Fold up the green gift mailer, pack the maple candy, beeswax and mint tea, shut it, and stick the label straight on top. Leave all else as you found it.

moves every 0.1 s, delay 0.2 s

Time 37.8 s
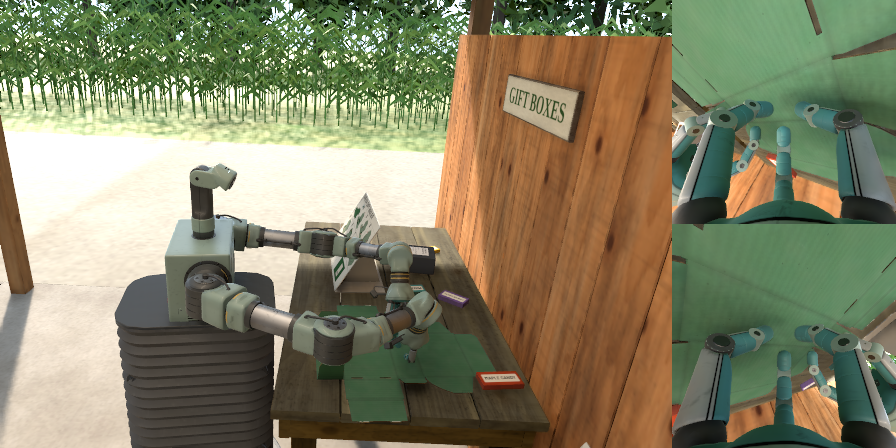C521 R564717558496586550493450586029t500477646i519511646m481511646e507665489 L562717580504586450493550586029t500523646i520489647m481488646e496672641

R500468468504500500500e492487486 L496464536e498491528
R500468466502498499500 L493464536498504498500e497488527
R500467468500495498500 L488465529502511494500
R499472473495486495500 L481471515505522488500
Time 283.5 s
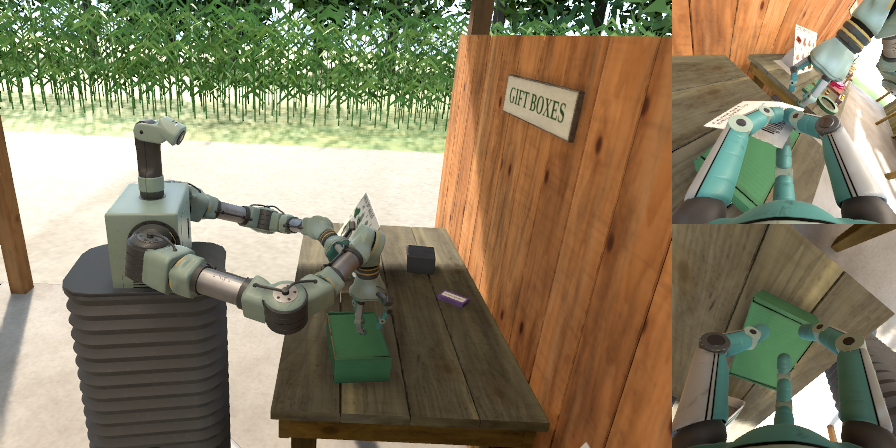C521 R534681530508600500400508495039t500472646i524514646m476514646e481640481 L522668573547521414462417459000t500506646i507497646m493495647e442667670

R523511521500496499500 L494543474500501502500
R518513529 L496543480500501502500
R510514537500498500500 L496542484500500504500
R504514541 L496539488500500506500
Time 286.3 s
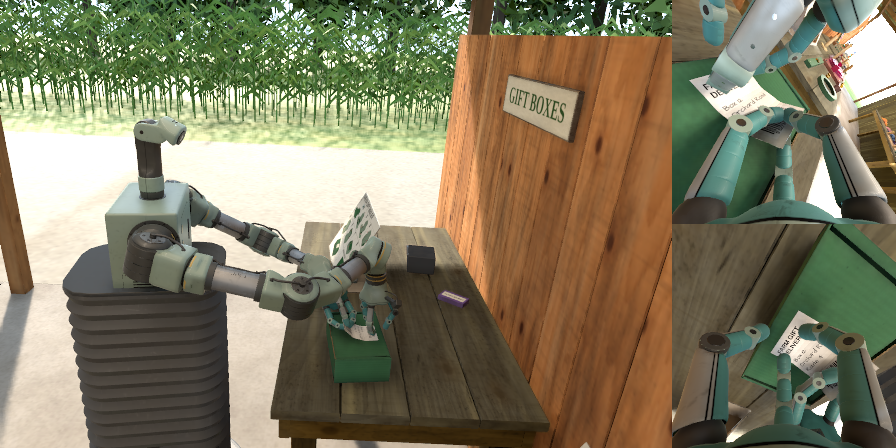C521 R541701561508600501401508488039t500472646i524514646m476514646e485651512 L519700560537532413489408462000t500506646i507497646m493495647e443680657

R498510500
hold
R498508499m499500501
Li490505494m508508494
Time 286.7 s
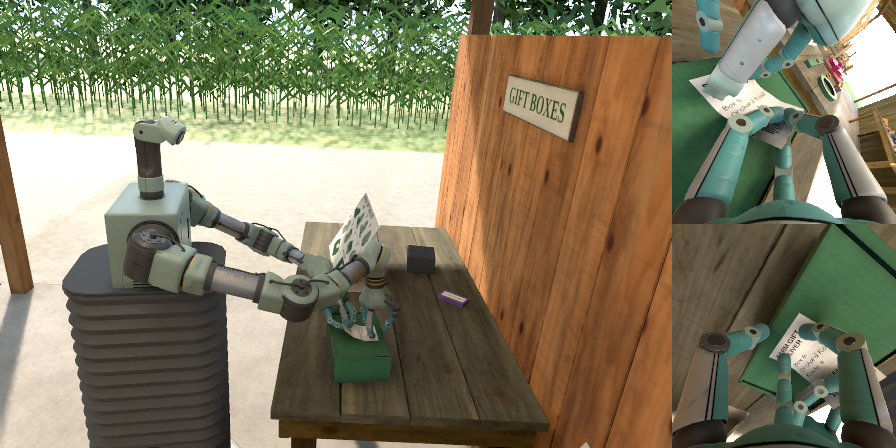C521 R540704561508600501401509488039t500472646i524514646m476513646e484652512 L518699560538531413488408462000t500506646i507497646m493495647e443679657

Ri501501502 Lt500492496i489506494m509509494
Rm499501502 Lt500491495i488506493m510510493
hold
Rm498501502 Lt500495498i494503497m505505497
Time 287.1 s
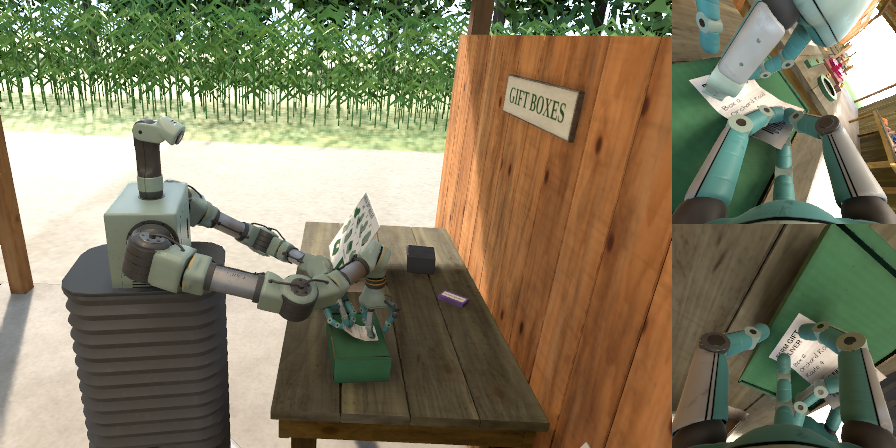C521 R540704561508600501401508488039t500472647i524514646m477513646e484652512 L518699560538531413489408462000t500506646i507497646m493495647e443680657

Lt500501500i501500500m500499500
R498508499 L498498500t500502500i501499500m499499500
R499509499i501501502m497502502 Lt500503500i502499500m497499500
L496497500t500503500i503498500m496499500
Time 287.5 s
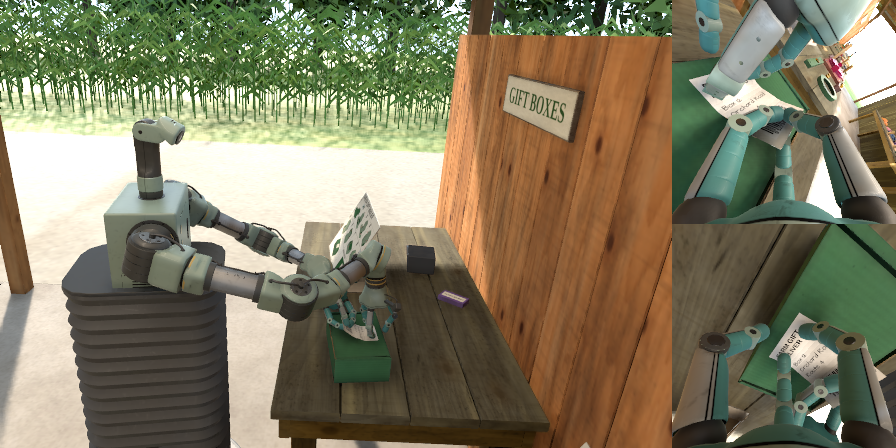C521 R540704561508600501401508488039t500472647i524514646m477513646e484652513 L518699560538531413489408462001t500507647i508496647m493494647e443680657

L493497499t500508500i507495500m492498500
R498509499i501501502 L489497499t500511500i509494500m488497499
Rm497501502 L486497499i506496500m488498499
L484497500500500500500m489499499
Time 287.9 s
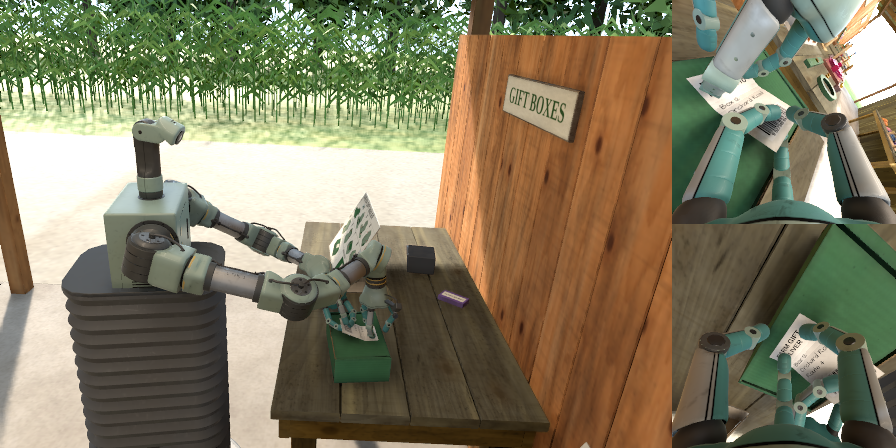C521 R541704561508600501401508488040t500472647i524515646m477515646e484652513 L517699559538532413488408462017t500516646i514492646m489487647e442679658

Ri502499502m497500502 L482496500i501499500m488504499
Ri502498502 L481495503m486508500
Ri504498502m496499502 L482494508
Rm495499502 L482493511m489508501
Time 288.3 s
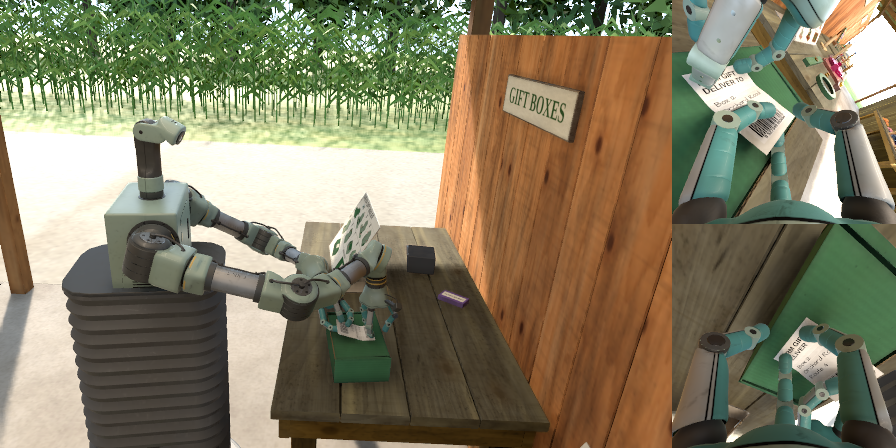C521 R540704561508600502401508488038t500472647i521515646m477515646e484652513 L513699560538531413488408462026t500520646i518490646m484484645e441679661

Ri505498502 L482492514m491507501
Ri506499502m495500502 L488493514m496504501
Rm495500502 L493495509m499503501
Ri507500502m494501502 Lm501504501
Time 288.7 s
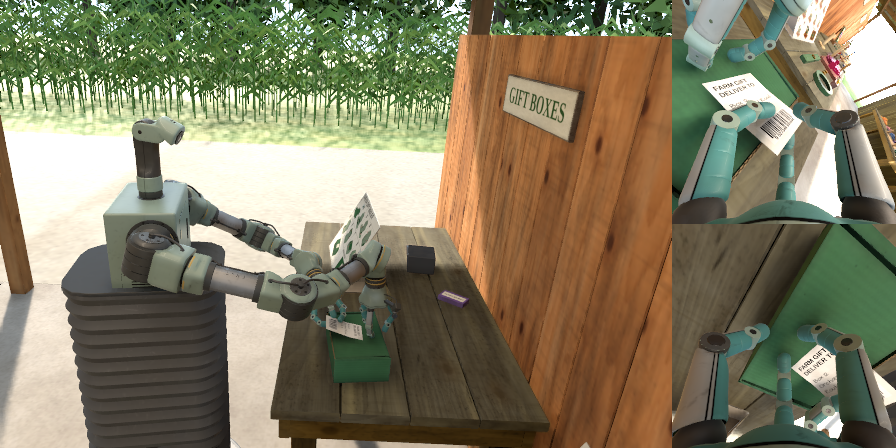C521 R540704561508600502401508488037t500472647i522514646m477513646e484652513 L508696564538531413488408462029t500520647i518490646m474492646e437678666

Lm503502501
Ri508500502 Lm504501500
Rm493501502 Lm504500500
Ri509500503 Lm504499500
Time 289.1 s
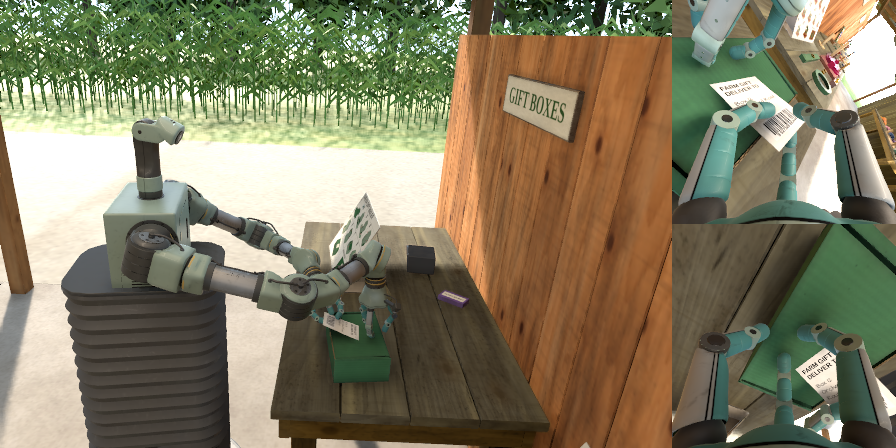C521 R540704561508600502401508488037t500472647i522514646m477514646e484652513 L507696565538531413488408462027t500520647i518490646m476495647e437678667

Lm504498500
Rm492501503 L500500499m504498500
Ri510500503 L501500499m503497500
Lm503496500
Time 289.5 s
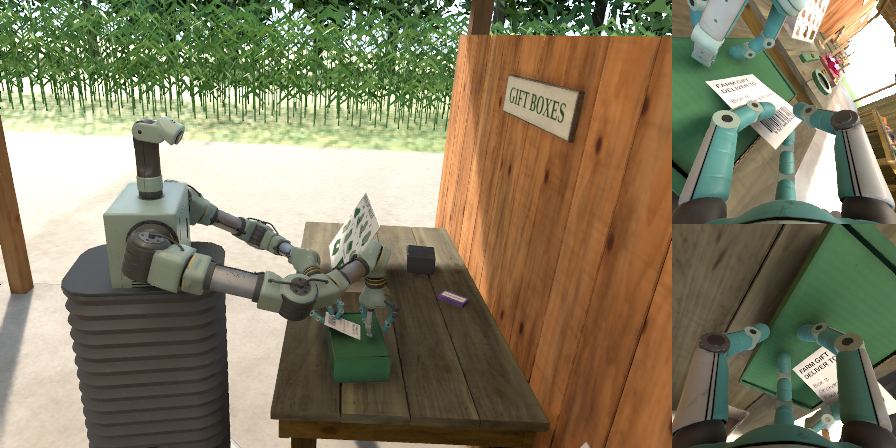C521 R540704561508600501401508488037t500472647i522514646m477514646e484652513 L507696565538531413488408462025t500520647i518490646m480493647e437678667

Ri511500503
Rm491501503 Lm502497499
Ri512501503m491502503
Lm500499500
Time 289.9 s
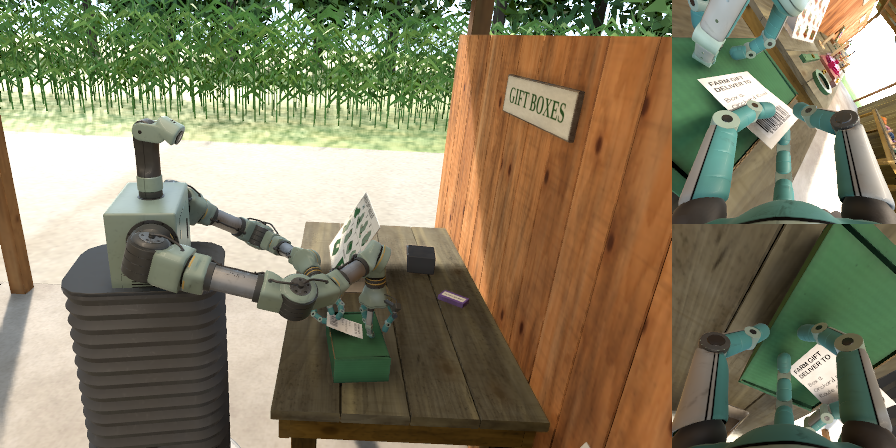C521 R540704561508600502401508488037t500472647i522514646m477513646e484652513 L507696565538531413488408462024t500520647i518490646m484489647e437678667

Ri513501503m490502503 Lm499500500
Ri513501504 Lm498501500
R499507497 Lm498501500
R499498497i513501504m489502503
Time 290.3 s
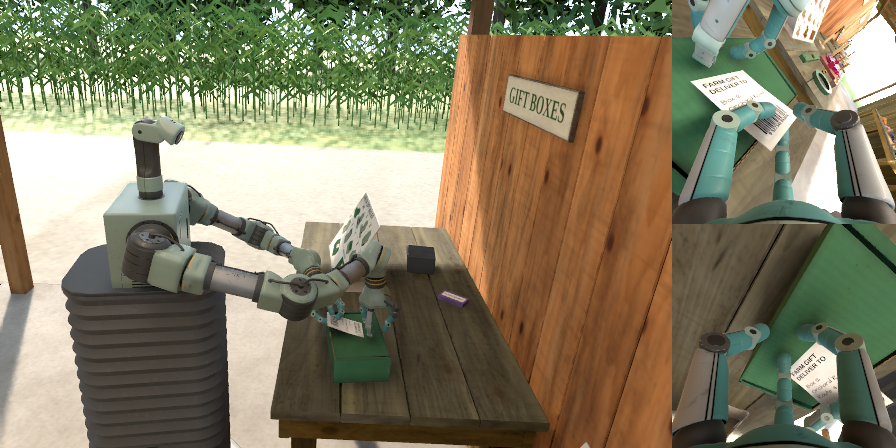C521 R540704561508600502401508488038t500472647i523514646m477514646e484652513 L507696565538531413488408462024t500520647i518490646m484488646e437678667

R499488498 L500500499m499501500
R501479498i512502503 L503500497500499500500
R502473498m498501500 L506500494
R502471499i494501498m506499498 L508500492500498500500
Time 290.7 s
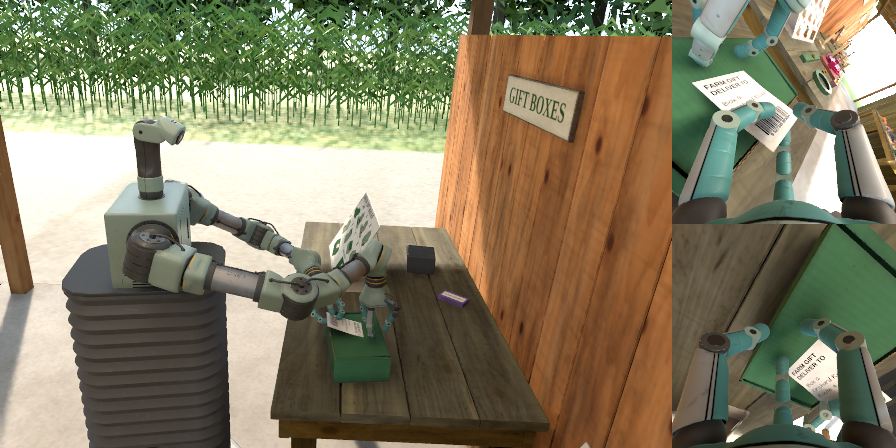C521 R541702561508600501401508488050t500472647i534514650m468515649e484651512 L508697565538532413489408462025t500520647i518490646m482489646e437678667

R501476499i490500497m508499498 L511500491500497500500
R500485500 L513500490500497500500m500500501
Ri495499499 L515501489500497500500
R499496500 L515501490500497500500
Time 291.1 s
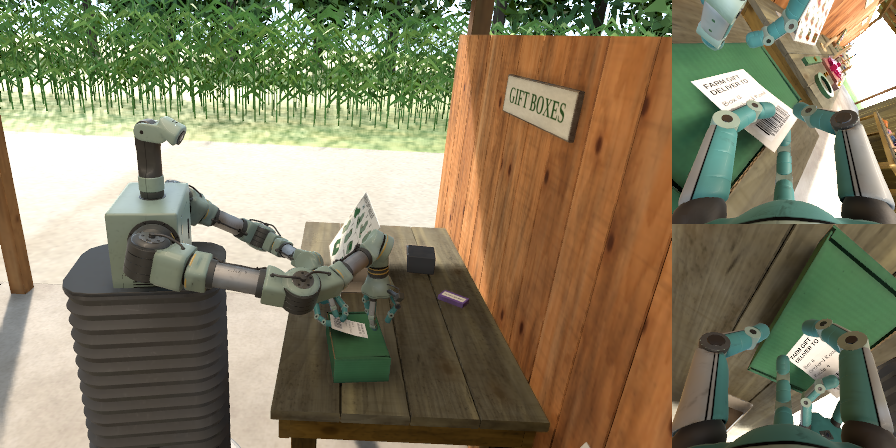C521 R542694561508600501401508488042t500472647i527515647m474514647e485647513 L512697562540531414490408462025t500520647i518490646m482489647e439678664

L513501490500497500500
L509500494
hold
Lm500500499
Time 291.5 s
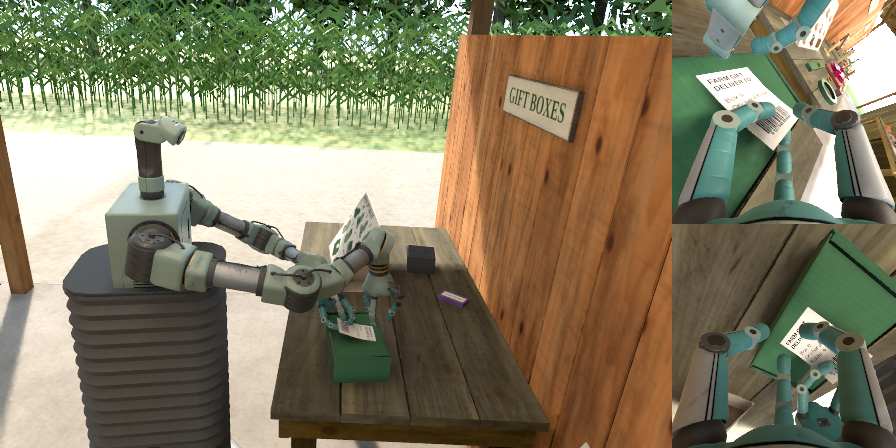C521 R542694561508600501401508488040t500472647i524514647m475514647e485646513 L517698559542531415491408462025t500520647i518490646m482489647e442679660

hold
hold
hold
hold
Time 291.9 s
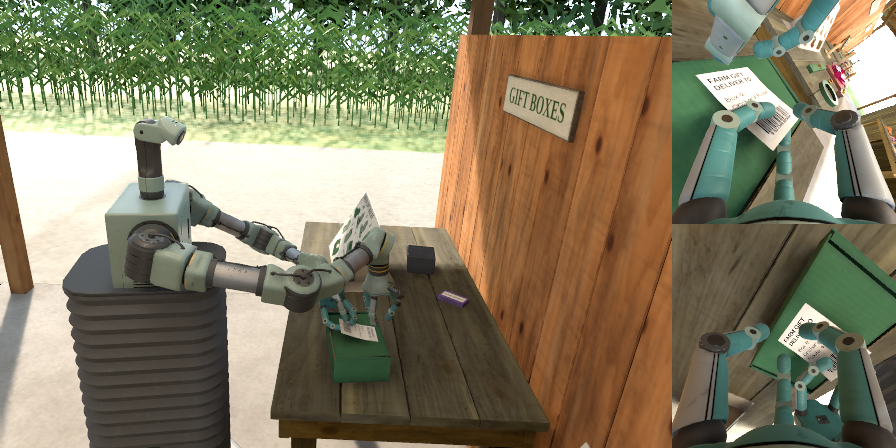C521 R542694561508600501401508488040t500472647i524514647m475514647e485646513 L517698559543531415491408461025t500520647i518490646m482490646e442679659

R498499499 L497498499
hold
hold
hold
R499499500
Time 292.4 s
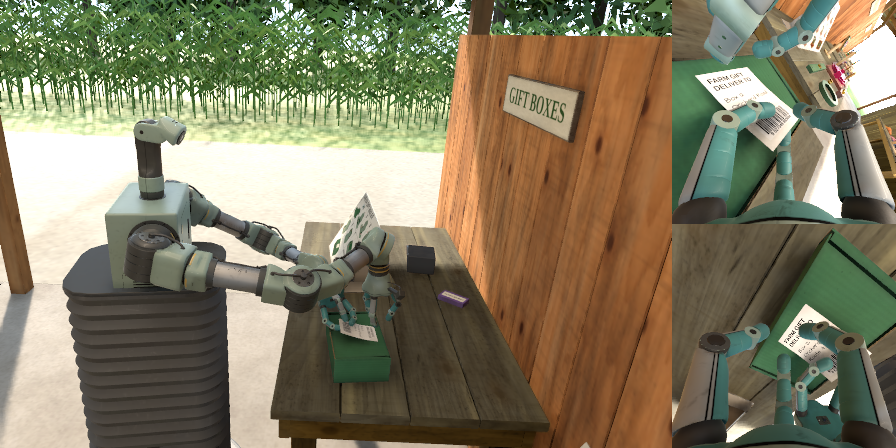C521 R542694561508600501401508488040t500472647i524514647m475514647e485646513 L517698559543531415491408461025t500520647i518490646m482489646e442679659

hold
hold
R496508498 L499498501500499499500
R494517496 L500498502500498499500
R493523495 L501498502
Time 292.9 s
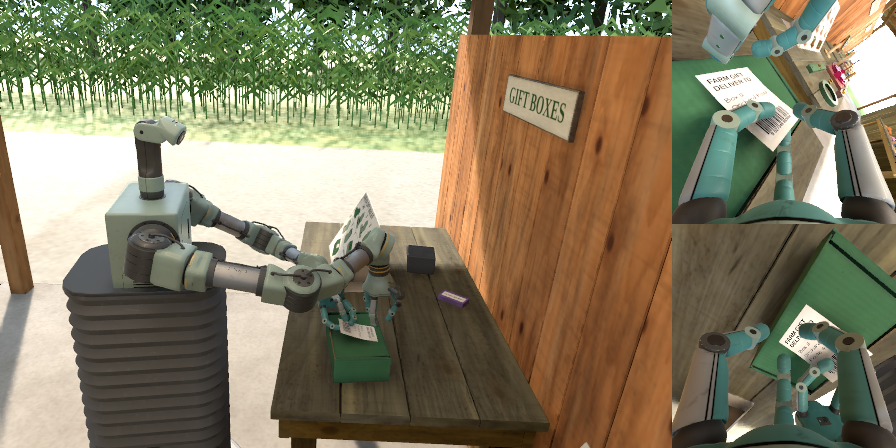C521 R542694561508600501401508488040t500472647i524514647m475514647e485646513 L517698559543531415491408461025t500520647i518490646m482489646e442679659

R495522496 L501498502500498500500m500500501
R496519498 L501498501
R497515499
R497514500
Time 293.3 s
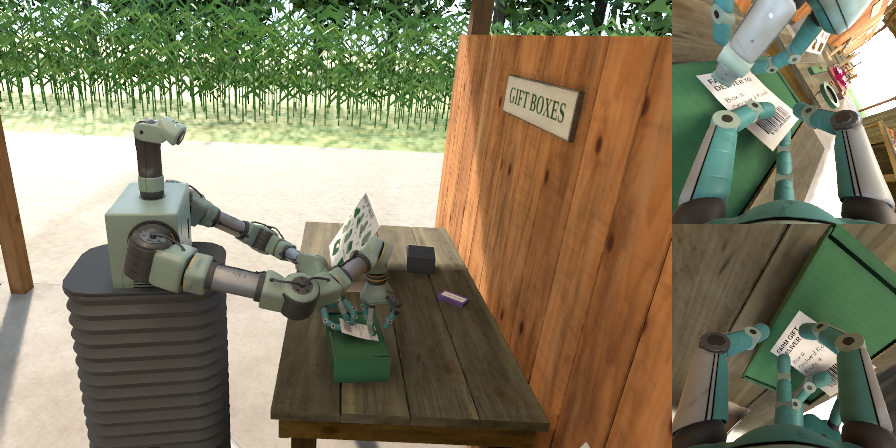C521 R541702560508600501401508488040t500472647i524514647m475514647e484651511 L518698560545531416492408461025t500520647i518490646m481489647e442679660

R498512500
R498512500m501500500 L498499499
Lm500502499
L496500500
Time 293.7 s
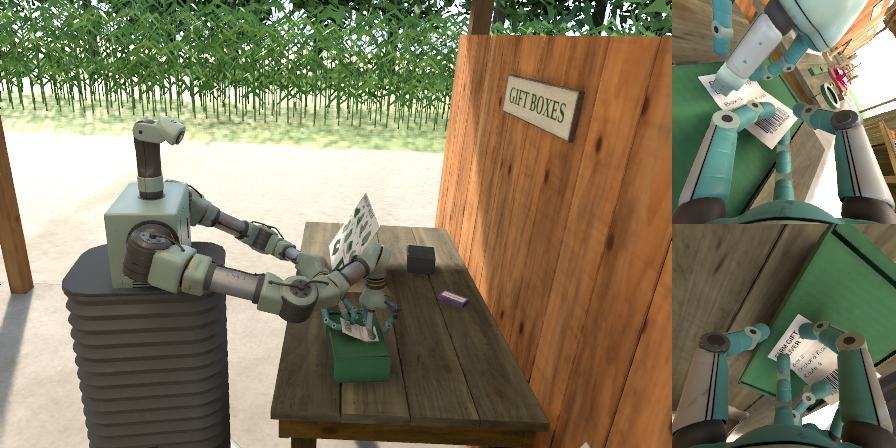C521 R540704560509600501401509488040t500472647i525513646m475514646e484653511 L518697560545531416491408461025t500520647i518490646m483488647e442679659

L495500500m500500499
Ri499502501 L494500499
Ri498502501 L493499499
L493499499
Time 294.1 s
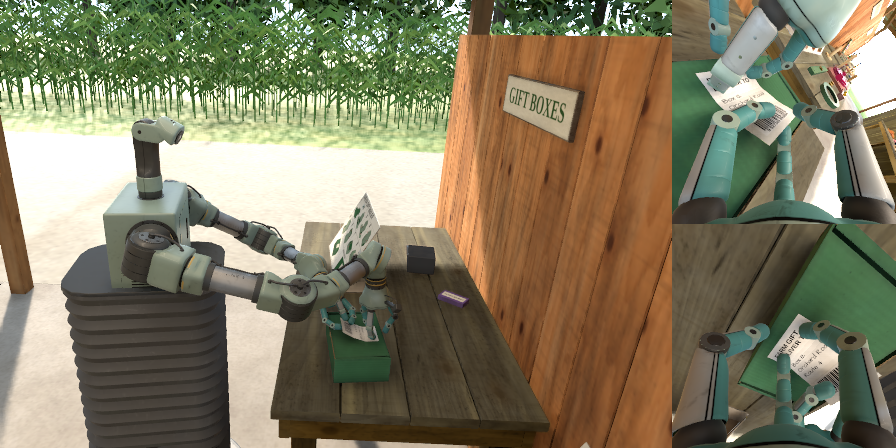C521 R540704560508600501401508488040t500472647i525513646m476514646e484653512 L517698560545531416492408461024t500520647i518490646m482490646e441679660

Ri498502502m500501502 L492499499
L494499499
Ri497502502
hold
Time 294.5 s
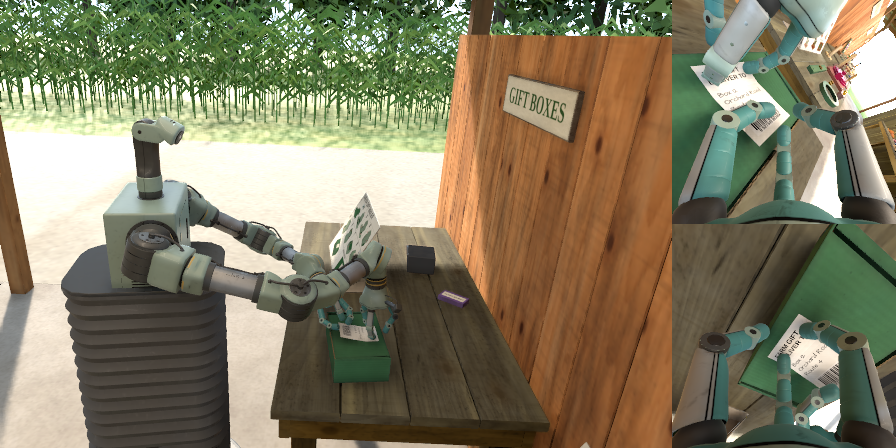C521 R541704560508600501401508488040t500472647i525514646m476514646e484653512 L514698560545531416492408461025t500520647i518490646m482490646e440680661

hold
hold
hold
L500499499
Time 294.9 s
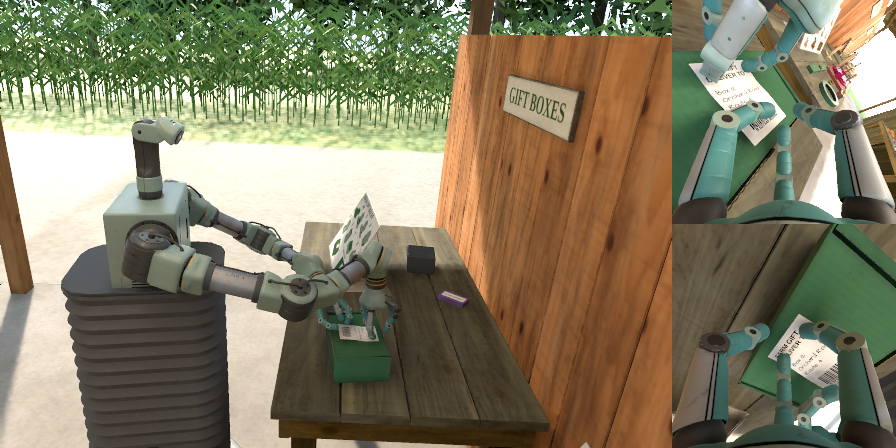C521 R541703560508600501401508488040t500472647i525514646m476514646e484652512 L514698560545531416492408461025t500520647i518490646m482490646e440680661

Ri497502502 L501500499
hold
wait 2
R498508500i497502501m501501501 L494493509t500505500i504497500m496498500
R498503500 L488487519t500513500i511493500m489494500
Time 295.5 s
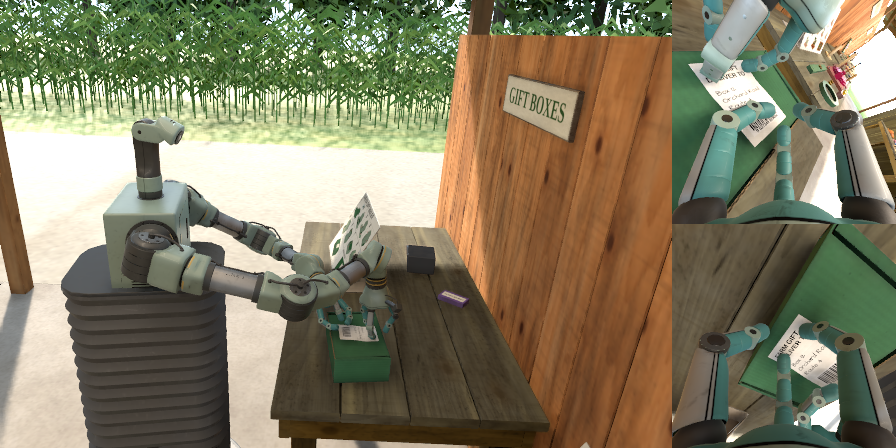C521 R541703560508600501401508488040t500472647i524514647m475514647e484652512 L514698560545531416492408461025t500520647i518490646m482490646e440680661

R498498500 L483480532t500514500i512493500m488493500
R496493500 L480476539
R491489500 L478473545
R486485499500500501500i499501500m501500500 L477471547i502499500
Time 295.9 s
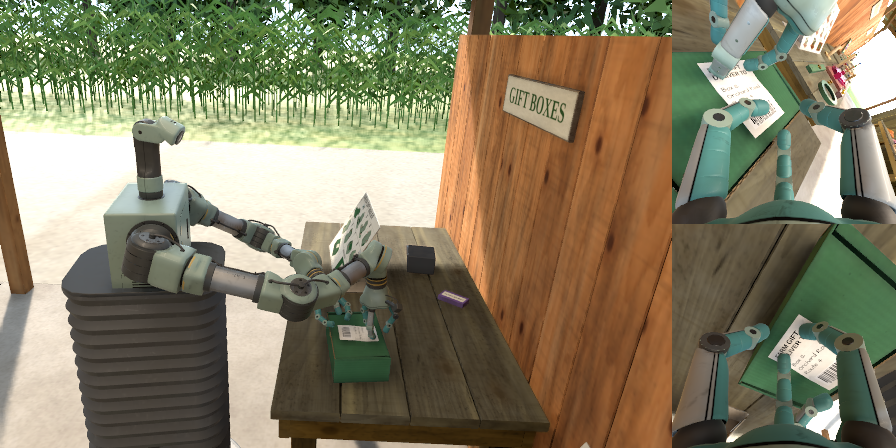C521 R541703560508600501401508488040t500472647i523515647m475515647e484652512 L511694566545531416492408461049t500533647i528484646m472484646e436677669

R479486499500500502500i502499499m500499499 L477470549
R475490498500500503500i502498499 L477471549e474474541
R476496499500500503500 L479471550e472474539
R480500499500500503500 L480473548
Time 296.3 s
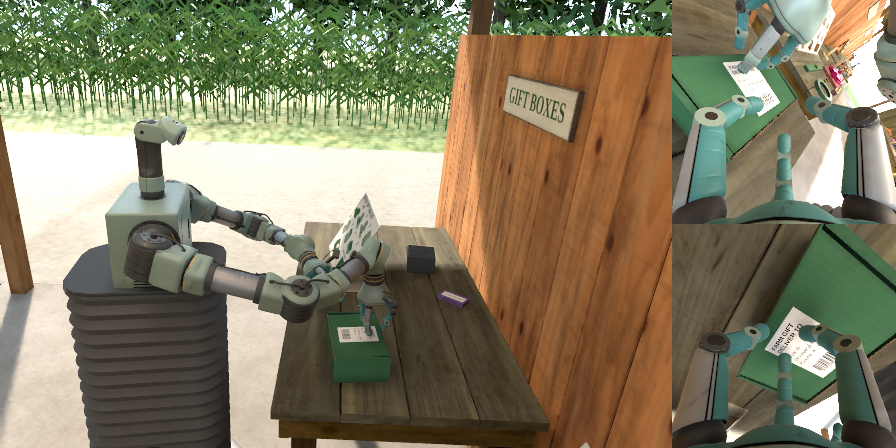C521 R537700560507600501401507488039t500472647i522515647m476514647e484651508 L504686581545531417492408461054t500536647i530482646m470482646e427671682

R487502499i501500500 L485480534
L491488519
hold
L498498500
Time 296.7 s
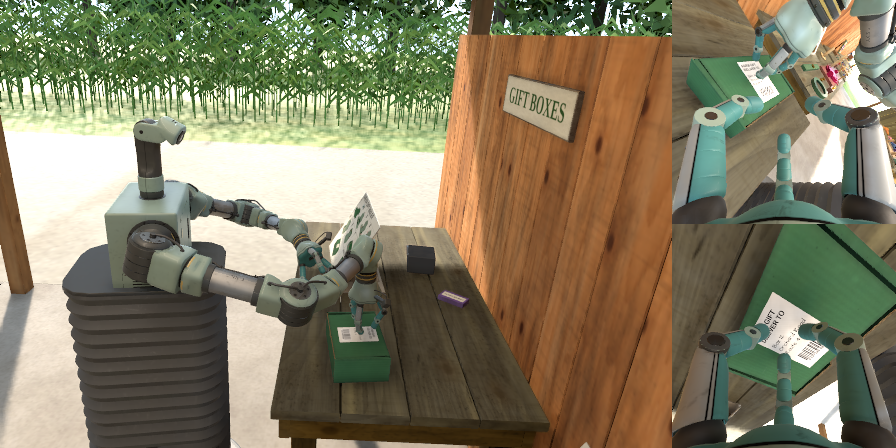C521 R531700559504600501401504488039t500472647i524514647m476514647e484652505 L498678595545531417492408461054t500536647i530482646m469482646e419664692

R499499498
hold
hold
hold
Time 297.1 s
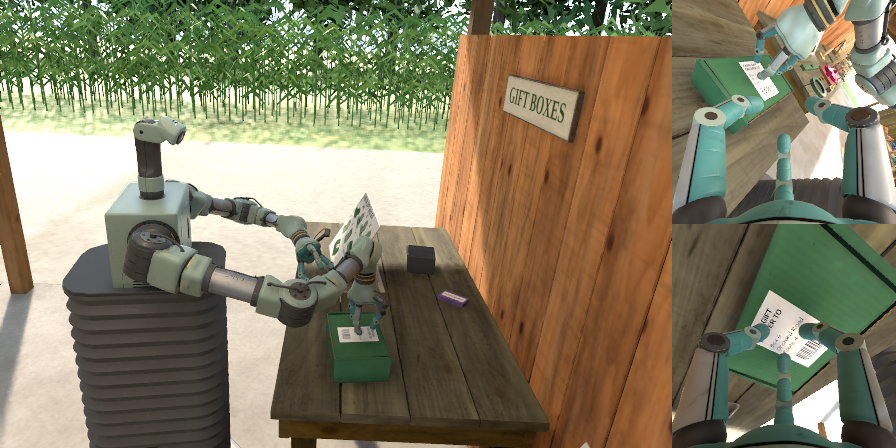C521 R531700559504600501401504488039t500472647i524514647m476514647e484652505 L498678596545531416492408461054t500536647i530482646m469482646e419664692

L498498498
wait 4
R499505499
R499511499
R498515499
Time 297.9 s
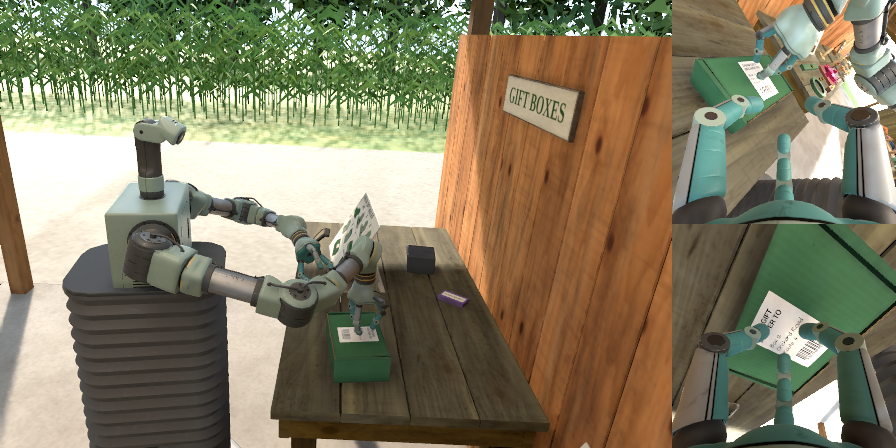C521 R531700559504600501401504488039t500472647i524514647m476514647e484652505 L497678595545531416492408461054t500536647i530482646m469482646e419664692

R498514500 L499499499
R499511500
R499509500
R499509499
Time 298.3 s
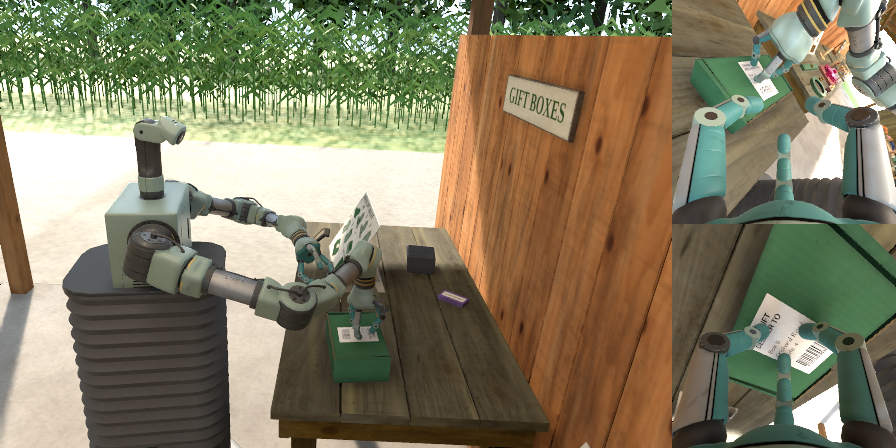C521 R531704559504600501401504488040t500472647i524514646m476514646e483654505 L497678595545531416492408461054t500536647i530482646m469482646e419664692

R499509499
Rm499500501
R499508499
R498502499t500499500
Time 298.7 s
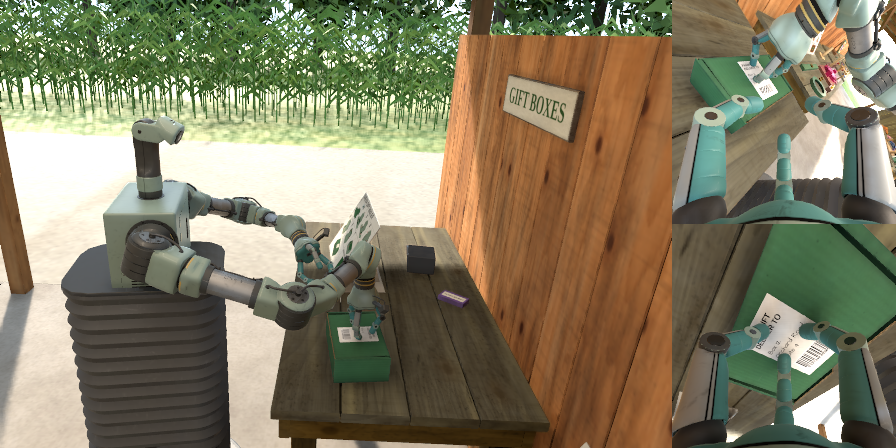C521 R531704559504600501401504488040t500473646i525514646m476514646e483654506 L497678596545531416492408461054t500536647i530482646m469482646e419664692

R497495499i499499501
R493490499m498500501
R488486498
R478487497m499500500e499499487
R470492496m501500500
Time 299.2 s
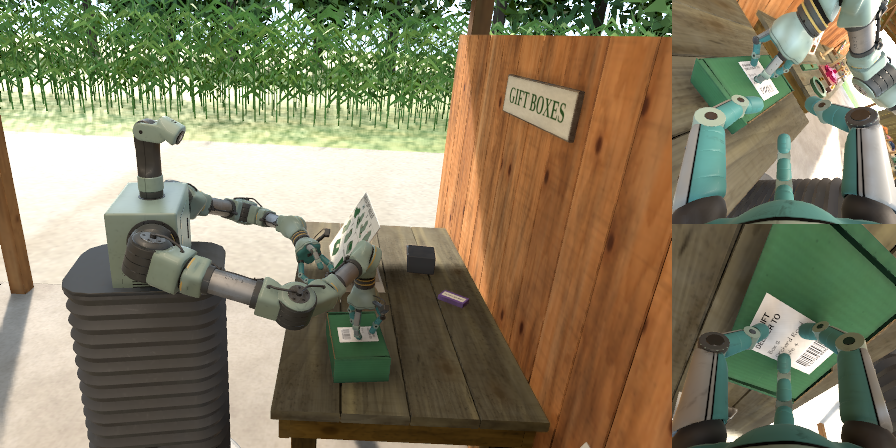C521 R530703559503600500401503488040t500472646i524514647m475514647e484653504 L498678596545531416492408461054t500536647i530482646m469482646e419664692

R472501497
R480509497
R489513498
R495514499
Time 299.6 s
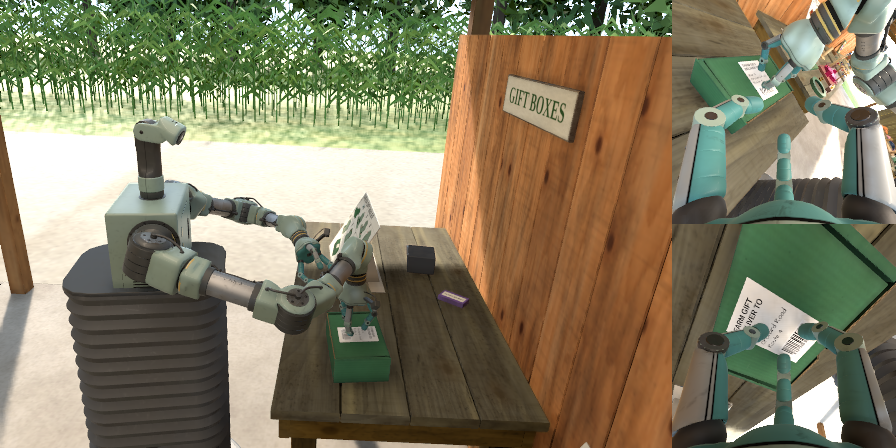C521 R522701558504600501401504488040t500472646i524514647m476514647e483654499 L497678595545531416492408461054t500536647i530482646m469482646e419664692

R498511499
R499509500
Ri500501500
R499509499
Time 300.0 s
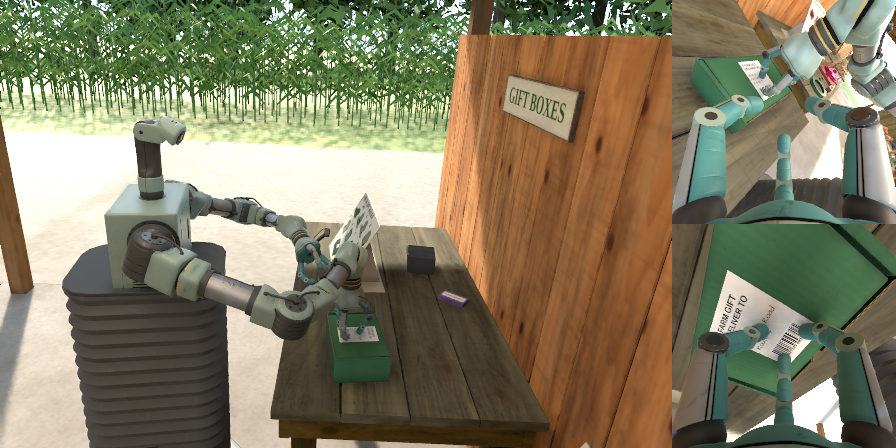C521 R521704558504600501401504488040t500472646i524513646m476514646e482656498 L497678596545531416492408461054t500536647i530482646m469482646e419664692

hold
Rm499500501
Rt500502500i498500500m502498500
Rt500505498i493497498m506496498
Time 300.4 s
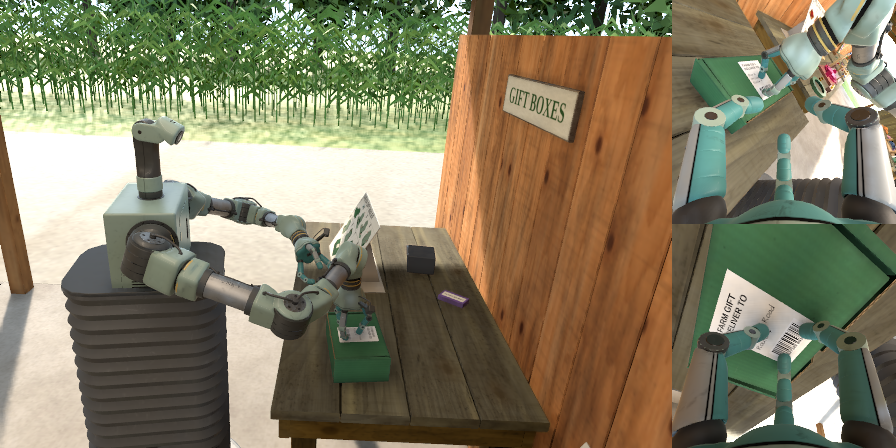C521 R521704558504600501401504488040t500472646i525514646m477514646e482656498 L497678596545531416492408461054t500536647i530482646m469482646e419665692

Rt500506498i492496498m507495498
Ri494497499
R498508499t500503500
R497509499500500500500t500502501i501500501m499500501
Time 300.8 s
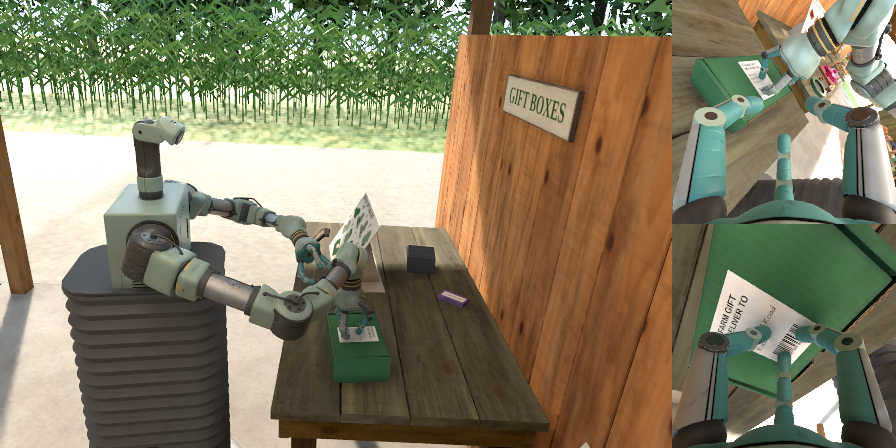C521 R521705558504600501401505488029t500475645i519511644m482511644e482657498 L497678596545531416492408461054t500536647i530482646m469482646e419665692

R497510499t500500501i502501501m497502501
R497510499500500500500t500499501i503501502m496502502
R497504499t500498501i504502502m495503502
R497493498500500503500
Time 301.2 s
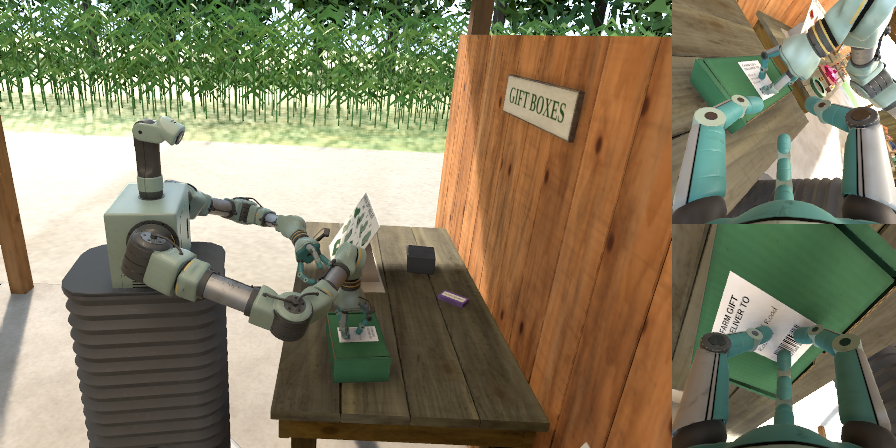C521 R521705558506600501401506488027t500476645i518511644m483510644e482657498 L497678595545531416492408461054t500536647i530482646m469482646e419664692

R498488498t500498501i505502502m494503502
R498488499m495503502
R498490499500500501500t500498501i504502501m496502501
hold
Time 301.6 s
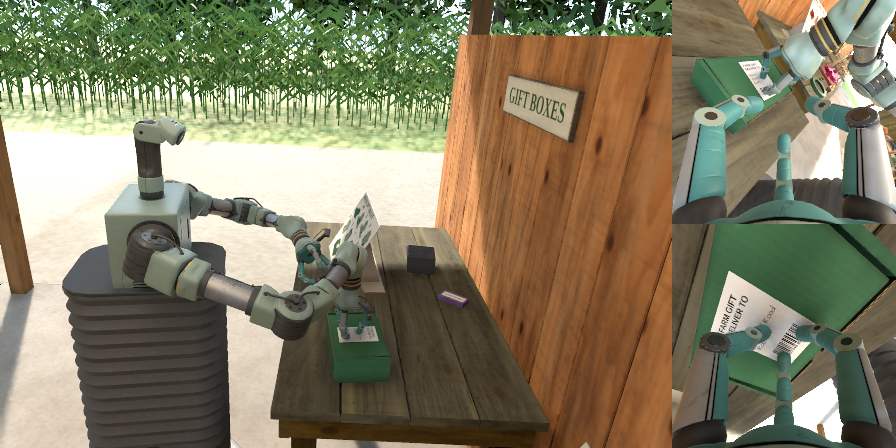C521 R521703558504600501401504488035t500474646i522512645m478512646e482655498 L498678596545531416492408461054t500536647i530482646m469482646e419665692

hold
hold
hold
R500499500
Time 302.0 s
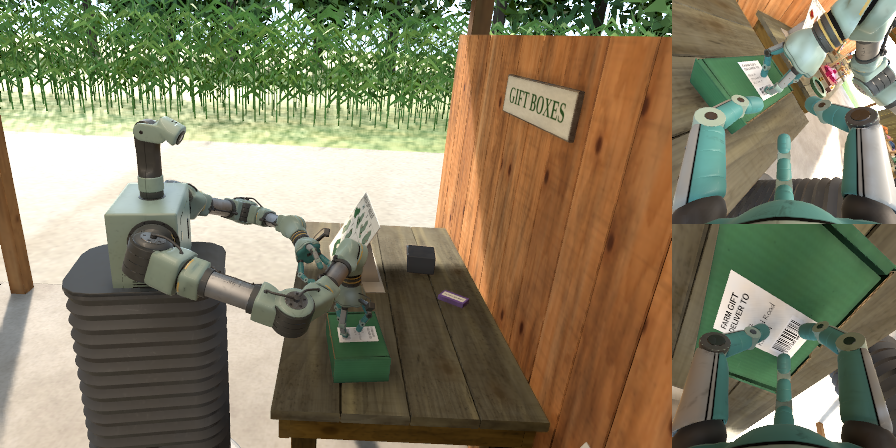C521 R521702558504600501401504488039t500472647i524514646m476514646e483654498 L497678596545531416492408461054t500536647i530482646m469482646e419664692

L499498500
L499498500
hold
R499499500
